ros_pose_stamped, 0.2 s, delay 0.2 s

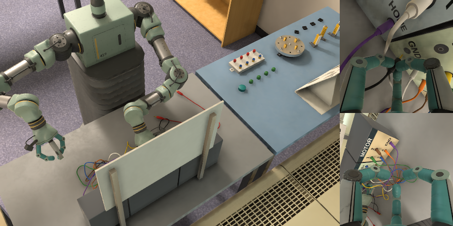R 490 -451 1090, 55 8 -83, -82 -13 -56, 27, tips 0 -21 132, 18 11 133, -18 11 132. L 620 -93 909, 72 -1 -69, 69 -2 72, 6, tips 0 7 129, 13 -6 133, -11 -4 133. Base. Camera 1300 -538 2317, -49 37 -79, 57 82 3
right_pose: {position: {x: 0.4905, y: -0.4507, z: 1.0897}, orientation: {x: -0.726, y: 0.622, z: -0.191, w: 0.221}}
right_gripper: {position: 0.0269}
right_thumb: {thumb_x: 0.0000, thumb_y: -0.0214, thumb_z: 0.1325}
right_index: {index_x: 0.0184, index_y: 0.0111, index_z: 0.1328}
right_middle: {middle_x: -0.0185, middle_y: 0.0111, middle_z: 0.1323}
left_pose: {position: {x: 0.6199, y: -0.0926, z: 0.9086}, orientation: {x: 0.659, y: 0.641, z: 0.277, w: 0.279}}
left_gripper: {position: 0.0062}
left_thumb: {thumb_x: 0.0000, thumb_y: 0.0073, thumb_z: 0.1286}
left_index: {index_x: 0.0127, index_y: -0.0056, index_z: 0.1332}
left_middle: {middle_x: -0.0114, middle_y: -0.0042, middle_z: 0.1329}
base: {forward: 0.0000, left: 0.0000, turn_left: 0.000}

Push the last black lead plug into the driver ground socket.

right_pose: {position: {x: 0.4907, y: -0.4507, z: 1.0897}, orientation: {x: -0.726, y: 0.622, z: -0.191, w: 0.221}}
right_index: {index_x: 0.0182, index_y: 0.0113, index_z: 0.1326}
right_middle: {middle_x: -0.0188, middle_y: 0.0112, middle_z: 0.1327}
left_pose: {position: {x: 0.6287, y: -0.0909, z: 0.9131}, orientation: {x: 0.659, y: 0.642, z: 0.277, w: 0.279}}
left_gripper: {position: 0.0000}
left_thumb: {thumb_x: 0.0000, thumb_y: 0.0044, thumb_z: 0.1286}
left_index: {index_x: 0.0007, index_y: -0.0006, index_z: 0.1252}
left_middle: {middle_x: 0.0006, middle_y: 0.0005, middle_z: 0.1251}
